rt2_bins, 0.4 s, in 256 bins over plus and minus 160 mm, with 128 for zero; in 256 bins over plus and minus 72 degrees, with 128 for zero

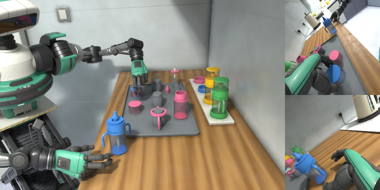R 547 27 47, -2 94 -34, 100 3 0, 74, tips 15 2 124, 24 91 125, 6 91 125, -10 40 66, -22 39 60. L 332 428 74, 1 0 -100, -75 66 0, 50, tips 15 -15 124, 24 -80 125, 6 -80 125, -10 -40 61, -21 -39 55. Base. Camera 1083 -321 516, -63 66 -41, 74 67 -5

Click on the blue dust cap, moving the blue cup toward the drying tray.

0 128 128 128 128 128 128 58 128 128 128 128 128 128 128 128 128 128 128 128 128 128 128 161 79 163 128 128 142 161 128 128 128 128 128 128 128 128 128 128 128 126 127 128 126 128 128 128
